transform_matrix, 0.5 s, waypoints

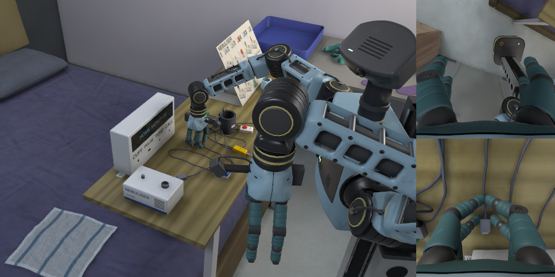R 480 -430 16, -2 1 -100, 38 92 0, 0, tips 19 -7 132, 19 5 132, -19 14 131, -19 -15 131. L 322 349 437, 0 0 -100, 0 -100 0, 112, tips 19 66 131, 19 -66 131, -19 -66 131, -19 66 131. Base. Camera 404 812 932, 2 -81 -58, -100 -6 4
right matrix: -0.924 0.383 -0.020 0.480 0.383 0.924 0.013 -0.430 0.023 0.004 -1.000 0.016; gripper: 0.000; thumb: 0.019 -0.007 0.132; index: 0.019 0.005 0.132; middle: -0.019 0.014 0.131; ring: -0.019 -0.015 0.131
left matrix: 1.000 0.000 -0.002 0.322 0.000 -1.000 -0.001 0.349 -0.002 0.001 -1.000 0.437; gripper: 0.112; thumb: 0.019 0.066 0.131; index: 0.019 -0.066 0.131; middle: -0.019 -0.066 0.131; ring: -0.019 0.066 0.131
base: 0.000 0.000 0.000

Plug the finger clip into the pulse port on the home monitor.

right matrix: -0.924 0.383 -0.019 0.482 0.382 0.924 0.012 -0.426 0.023 0.004 -1.000 0.034; thumb: 0.019 0.016 0.116; index: 0.019 -0.028 0.105; middle: -0.019 -0.021 0.109; ring: -0.019 0.020 0.109
left matrix: 1.000 0.000 -0.001 0.322 0.000 -1.000 -0.001 0.348 -0.001 0.001 -1.000 0.437
